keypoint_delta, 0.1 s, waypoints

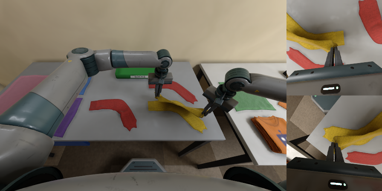R 355 533 290, 0 100 0, -59 0 81, 4. L 91 533 425, 0 100 0, -100 0 -3, 5. Base. Head 0 52. Camera 1423, 0 79 62, 100 0 0

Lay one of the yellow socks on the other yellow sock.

R491525483497499504502499497 L491524483495500500504500500 B500501500 E499498
